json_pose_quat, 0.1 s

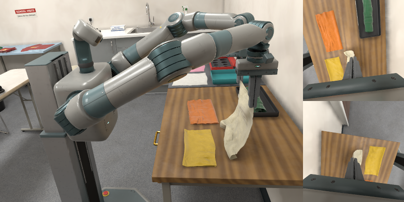R 720 -119 1068, 0 0 -100, -100 0 0, 2. L 720 137 1063, 0 0 -100, 100 0 0, 2. Base. Camera 500 -989 1497, -16 89 -42, 99 13 -9
{"right": {"position": [0.720, -0.119, 1.068], "rotation": [0.000, 0.707, -0.707, -0.001], "gripper": 0.002}, "left": {"position": [0.720, 0.137, 1.063], "rotation": [0.001, -0.706, -0.708, -0.001], "gripper": 0.002}, "base": [0.000, 0.000, 0.000]}

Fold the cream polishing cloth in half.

{"right": {"position": [0.742, -0.120, 1.048], "rotation": [-0.005, 0.707, -0.707, 0.003], "gripper": 0.000}, "left": {"position": [0.742, 0.136, 1.041], "rotation": [-0.004, -0.707, -0.707, -0.007], "gripper": 0.005}}
